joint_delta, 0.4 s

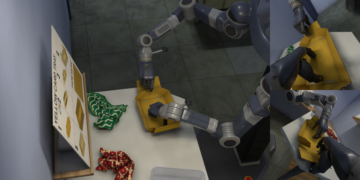R joints 52 75 -98 76 126 -60 -79, 493 -146 41, 2 21 -98, 6 98 21, 29, tips 16 17 107, 16 78 107, 6 44 74, -10 40 66, -22 39 60. L joints -5 26 -8 90 34 -91 -47, 478 28 15, 1 -1 -100, -37 93 -1, 72, tips 15 0 124, 22 -88 125, 6 -86 125, -10 -41 64, -21 -39 58. Torso joints 529. Base. Camera 765 977 1484, -11 -61 -79, -99 16 1

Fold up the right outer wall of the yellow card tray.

R483484542540519523538499t501500500i500500500m500500501r499500500l500500500 L502485501486505517483498t500495500i501498500m500496501r500500501l500500501 B500500500
